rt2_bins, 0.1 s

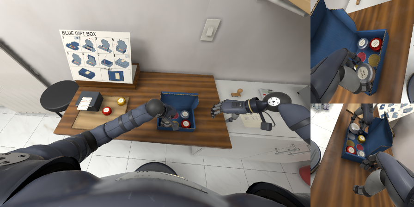R 421 -298 996, 0 0 -100, 30 95 0, 52, tips 15 13 125, 21 80 126, 4 81 126, -13 81 122, -28 83 109. L 399 -29 945, -10 9 -99, -73 67 13, 36, tips 15 -11 124, 15 -79 126, 6 -45 62, -10 -43 56, -22 -42 51. Base. Head 7 57. Camera 120 6 1545, 54 6 -84, 11 -99 0

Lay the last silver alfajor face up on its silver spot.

0 128 128 128 128 128 128 116 128 128 128 128 128 128 128 128 128 128 128 128 128 128 128 128 127 128 128 128 128 200 128 128 128 128 128 128 128 128 128 128 128 128 128 128 128 128 128 128 128 128
